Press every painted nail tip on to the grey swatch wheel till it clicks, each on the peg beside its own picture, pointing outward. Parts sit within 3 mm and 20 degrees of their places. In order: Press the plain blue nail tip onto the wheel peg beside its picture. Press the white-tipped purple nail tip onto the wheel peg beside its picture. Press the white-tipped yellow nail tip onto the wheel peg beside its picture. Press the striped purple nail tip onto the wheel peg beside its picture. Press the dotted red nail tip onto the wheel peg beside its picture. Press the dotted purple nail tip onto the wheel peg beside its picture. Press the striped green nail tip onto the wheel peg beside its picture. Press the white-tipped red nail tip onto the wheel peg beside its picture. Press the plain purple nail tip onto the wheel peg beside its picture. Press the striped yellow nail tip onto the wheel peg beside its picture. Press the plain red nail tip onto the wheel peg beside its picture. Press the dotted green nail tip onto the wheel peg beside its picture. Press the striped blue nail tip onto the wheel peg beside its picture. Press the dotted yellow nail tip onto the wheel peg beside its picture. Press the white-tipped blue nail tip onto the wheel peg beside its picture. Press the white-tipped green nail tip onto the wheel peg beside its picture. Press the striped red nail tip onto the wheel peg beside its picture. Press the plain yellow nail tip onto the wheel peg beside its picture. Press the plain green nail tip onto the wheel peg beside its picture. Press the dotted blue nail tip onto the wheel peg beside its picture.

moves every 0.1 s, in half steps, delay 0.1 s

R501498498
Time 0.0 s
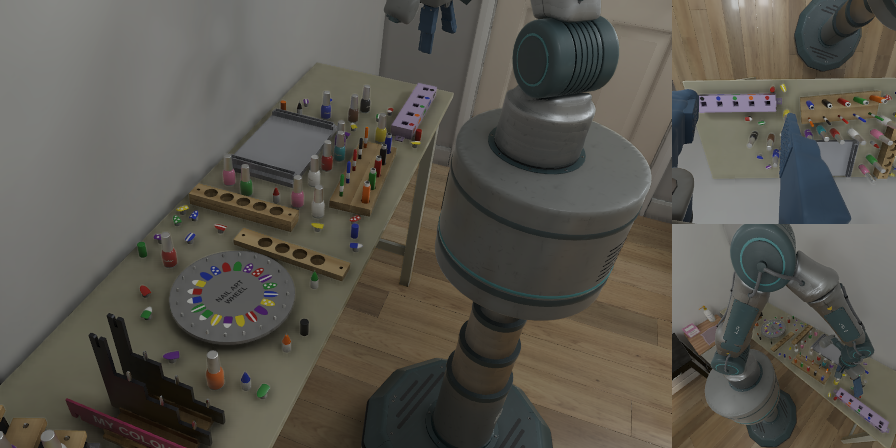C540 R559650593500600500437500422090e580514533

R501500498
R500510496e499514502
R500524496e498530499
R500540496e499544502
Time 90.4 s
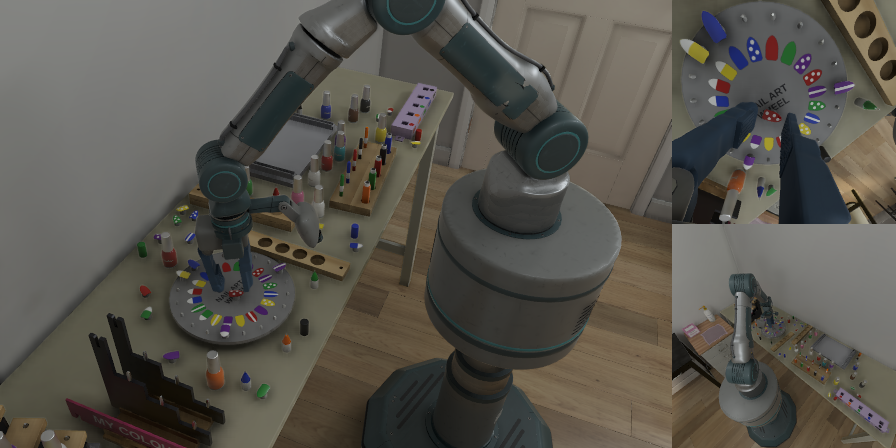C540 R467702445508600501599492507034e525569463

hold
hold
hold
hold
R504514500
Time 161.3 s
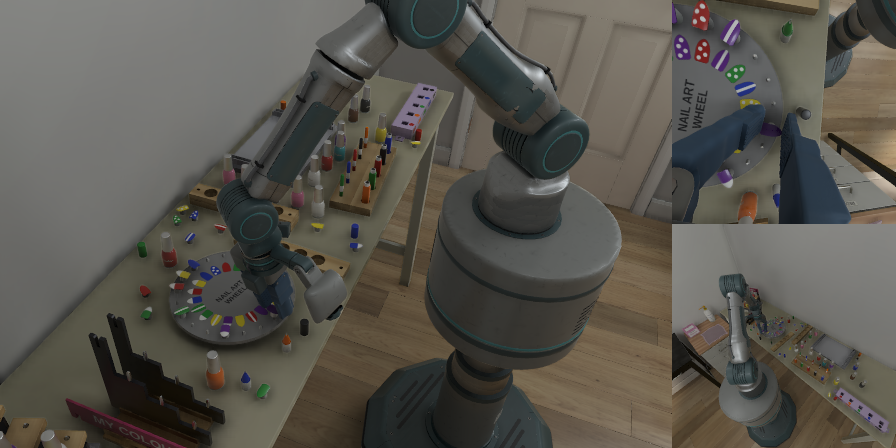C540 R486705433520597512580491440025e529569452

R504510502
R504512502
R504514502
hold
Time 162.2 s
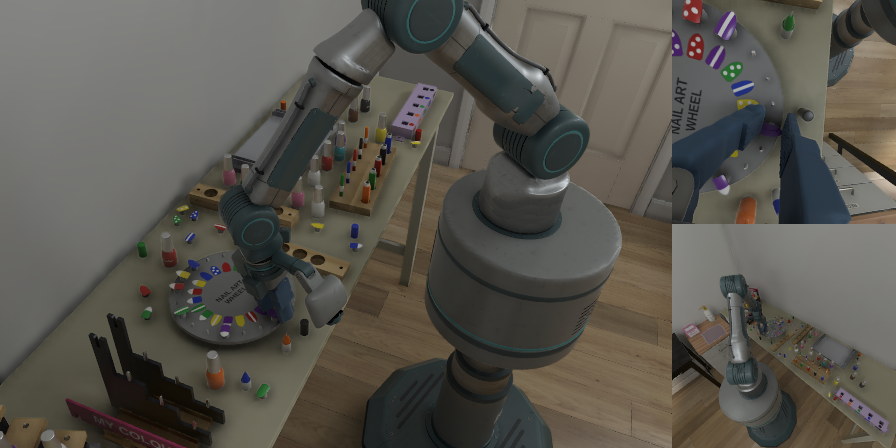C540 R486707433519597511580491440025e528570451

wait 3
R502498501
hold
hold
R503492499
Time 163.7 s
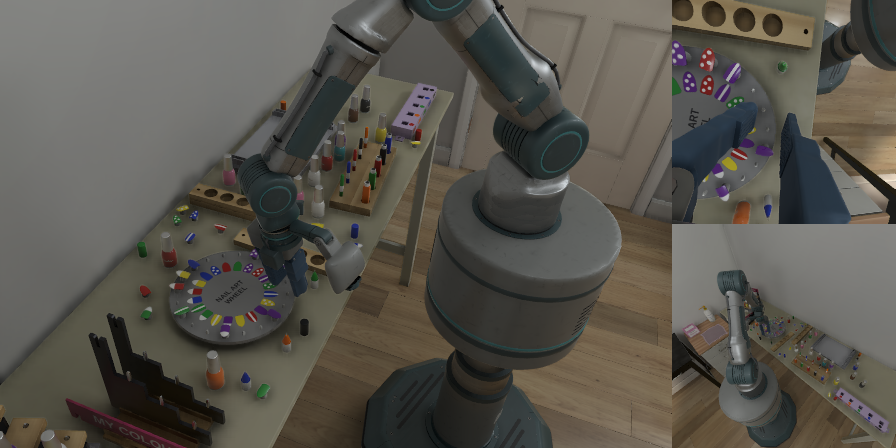C540 R493700445518598510583490445034e534562458

R554488604497486501500
R554488604496486500500
R555488606496488500500
R555488606498488499500
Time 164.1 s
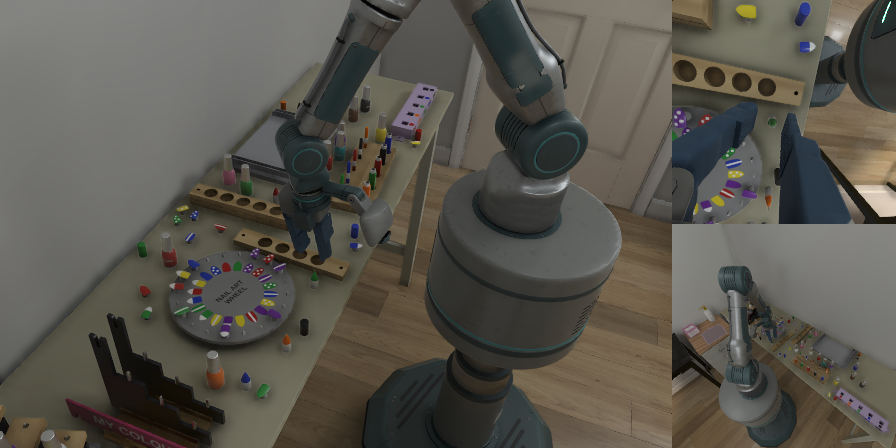C540 R504698467517598508588489454034e541554471

R555488606498486499500
R553490606497486501500
R555492606497486501500
R555492606499486502500
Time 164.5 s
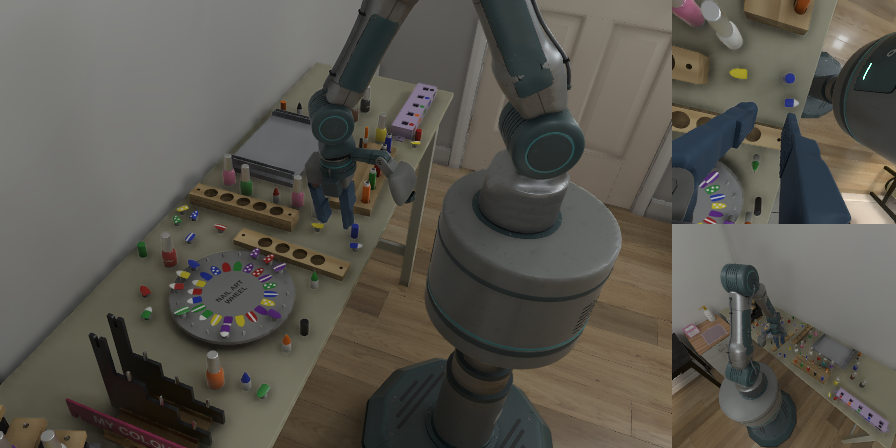C540 R515696489515599506592488463034e548549483

R553492606500486500500
R553492606498488499500
R552492607497488501500
R554492608497486501500
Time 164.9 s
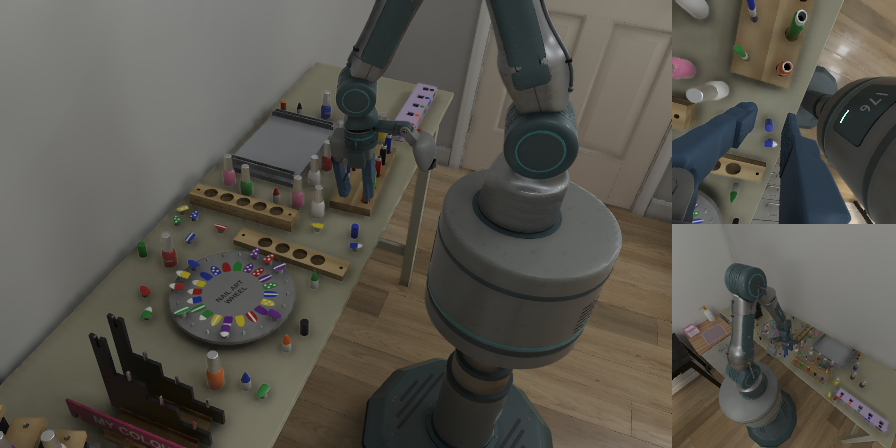C540 R527695513514599505596488473034e557545497

R554492608500486500500
R552496607500486500500
R552498607499486502500
R552498607499486502500
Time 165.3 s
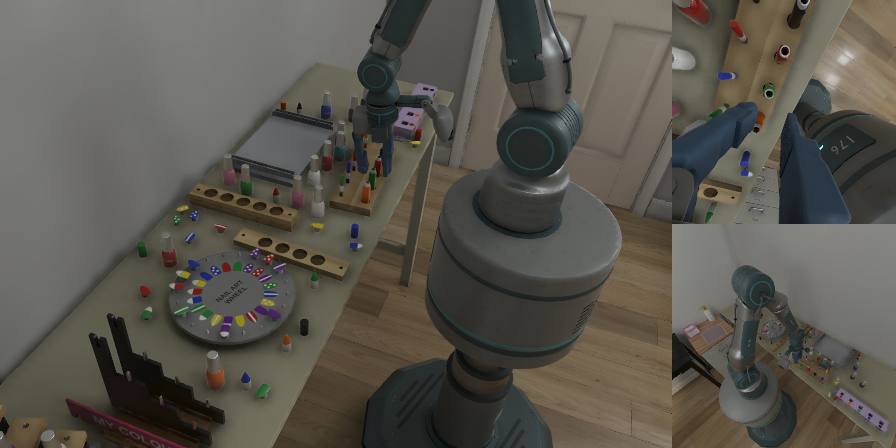C540 R536694532512599504598489482034e562545506

R552498607500488500500
R552498607498488499500
R552498607498486499500
R551500609500486500500
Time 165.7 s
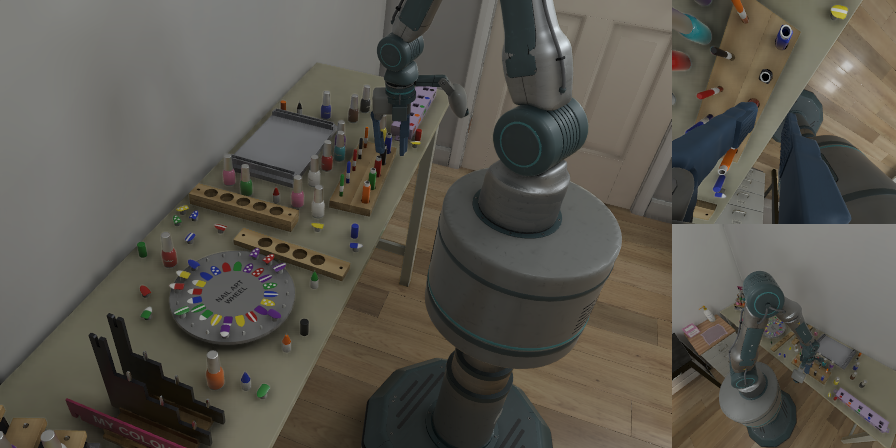C540 R547694554511599502599490491034e568546517

R550502607500486500500
R549514604500488500500
R547530599500488500500
R543548592499488502500
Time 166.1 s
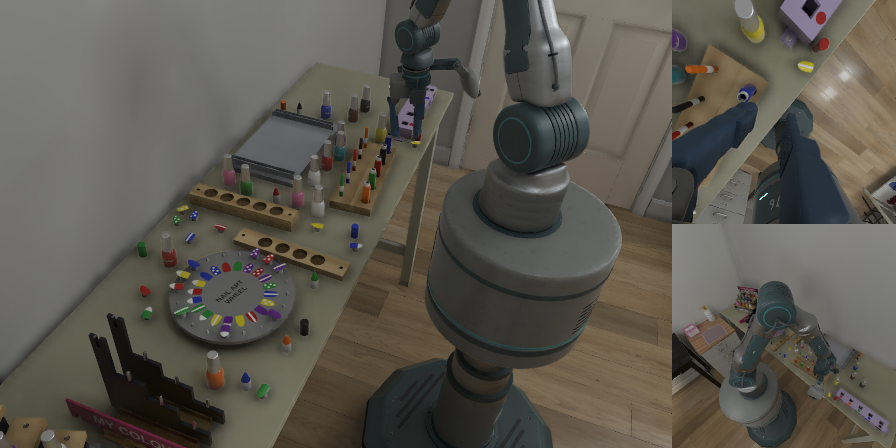C540 R557697575509600501600491501034e573550529

R539558584499490502500
R531554562500492500500
R519540540
R507520519
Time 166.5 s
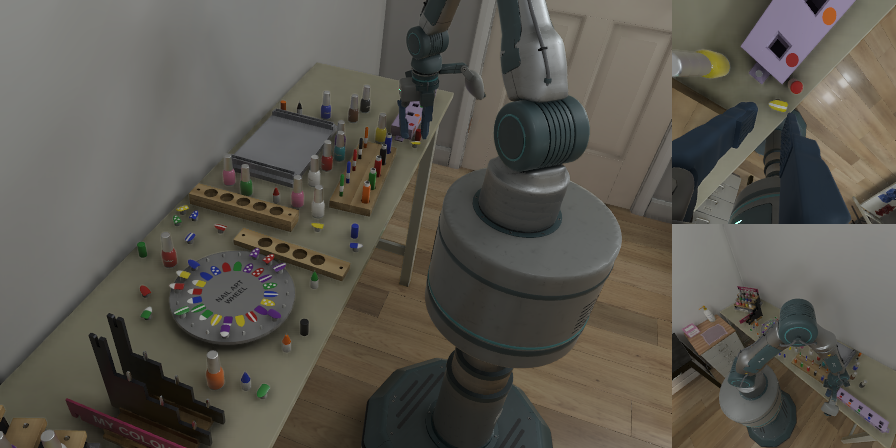C540 R564708590508600500599492508034e575559545

hold
R500498500
hold
hold
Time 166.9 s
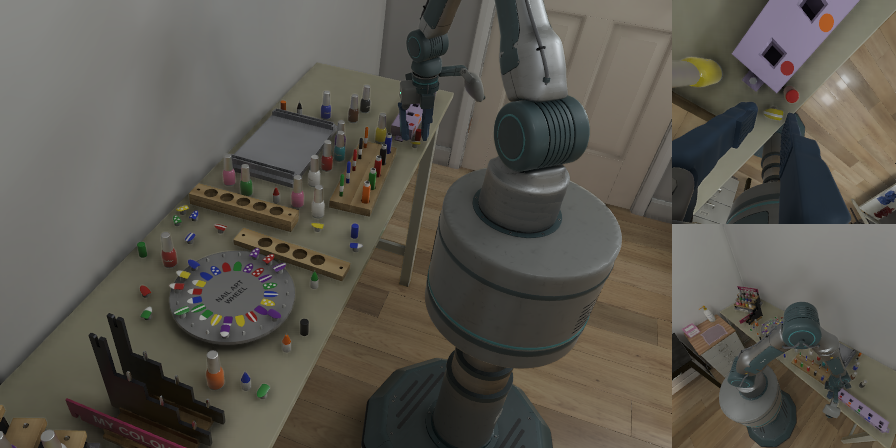C540 R565709592509600501599491508034e575562548

hold
R499498497
R498498495
hold
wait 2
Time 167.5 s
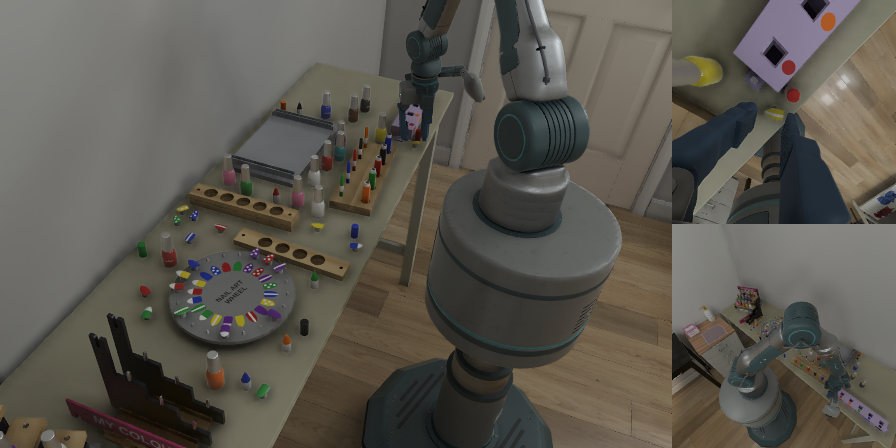C540 R564710592509600501599491508034e575562548

R504504502
R505512504
R505524504500502500500
R503530499
R502522496
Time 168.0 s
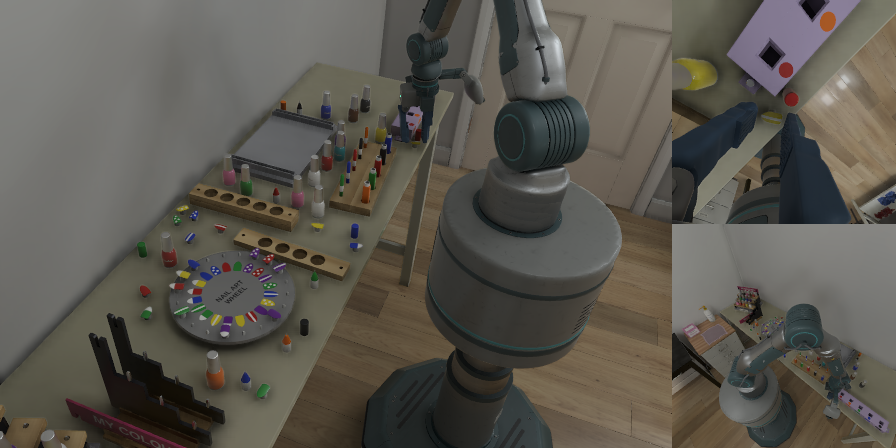C540 R565712593509600501599491508034e574564550

R502508496
hold
hold
R501500498
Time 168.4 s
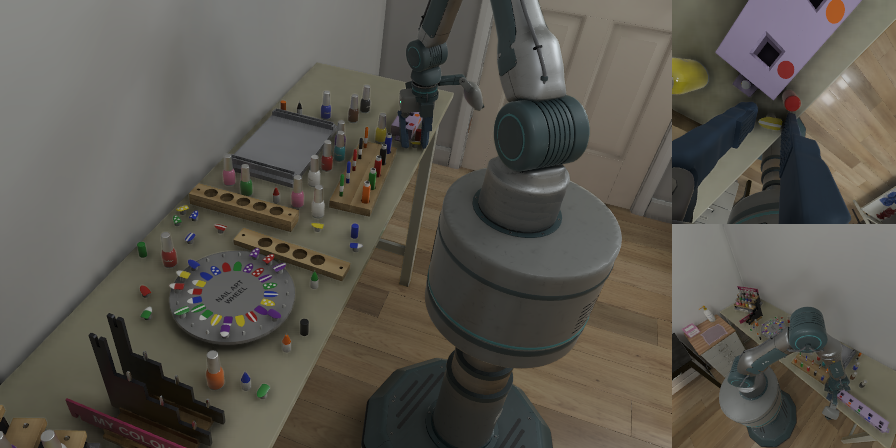C540 R566716593509600501599491507034e574566552

R501504498
R501508498
R501506498
R501498498
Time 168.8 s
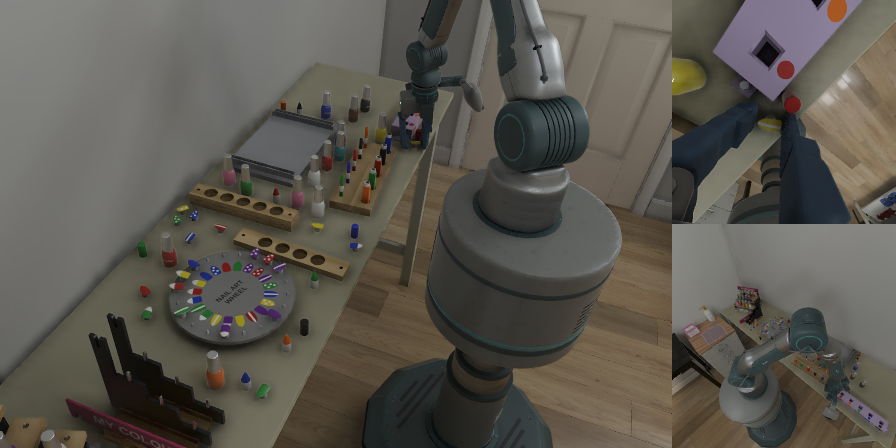C540 R566717593509600501599491507034e574566553

hold
hold
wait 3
R495492496
R494486495500500500466
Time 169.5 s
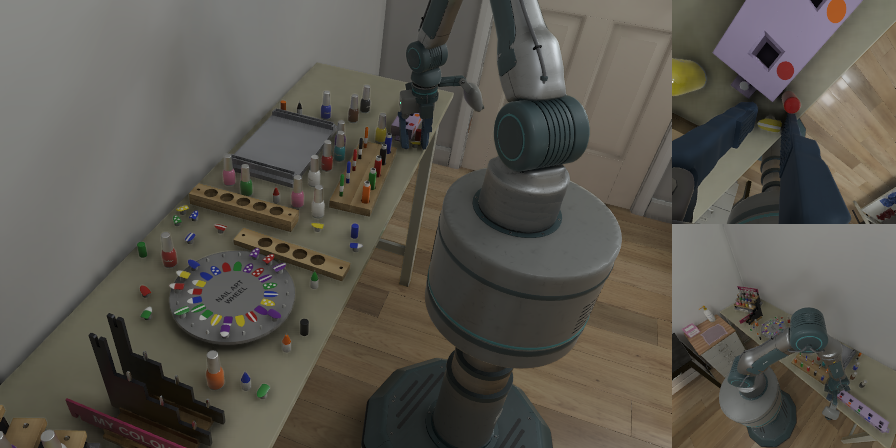C540 R566717593509600501599491507034e574566553

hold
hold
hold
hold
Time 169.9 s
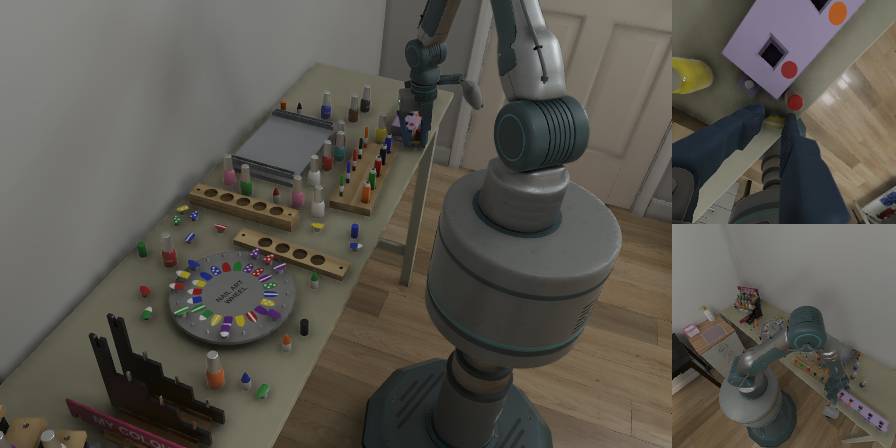C540 R565715592509600501599491507025e573565552

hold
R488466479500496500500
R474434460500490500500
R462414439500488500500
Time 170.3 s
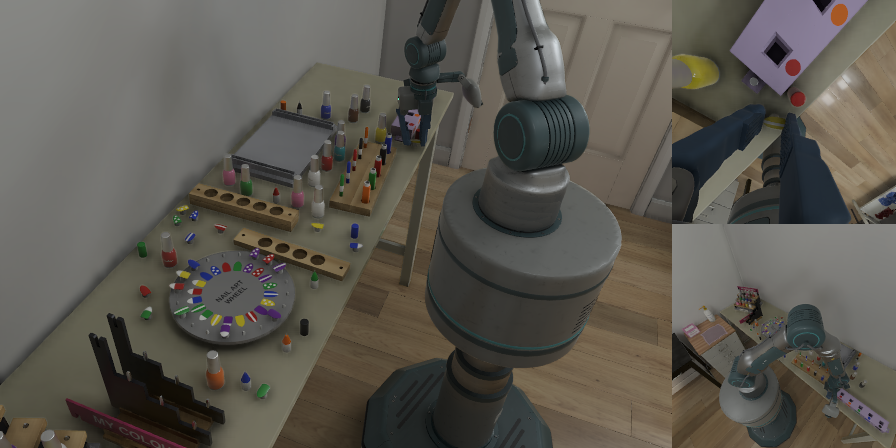C540 R563711591509600501599491509025e573564550

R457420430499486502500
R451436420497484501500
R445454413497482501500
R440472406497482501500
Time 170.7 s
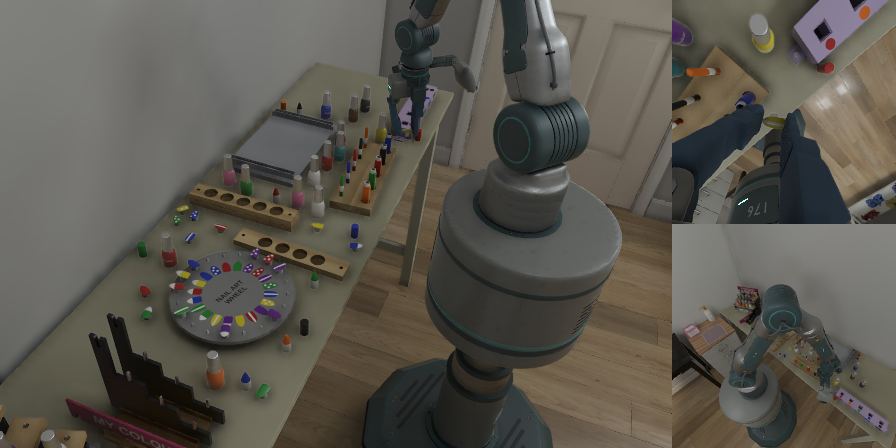C540 R554696576508600502598491520026e573552533

R437484403499482502500
R436494400499480502500
R437498398497480501500
R435498398497480501500
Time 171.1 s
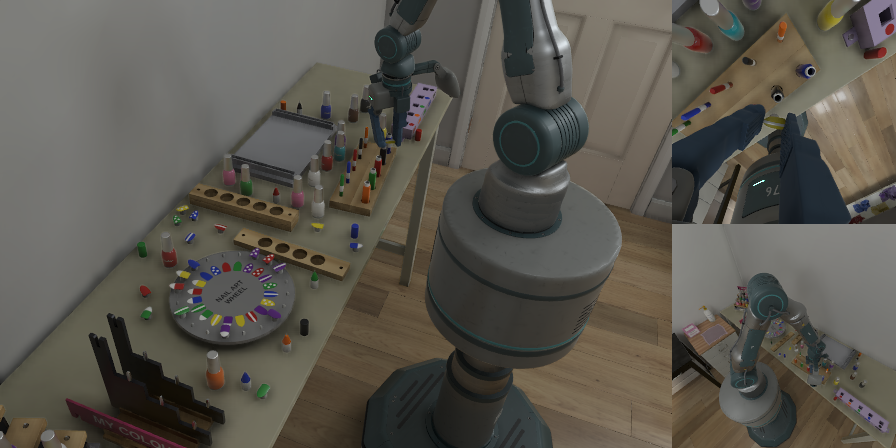C540 R541694556508600503594491533025e568547520

R435498398497480503500
R436500400498480504500
R436502400497480501500
R436502400497480501500
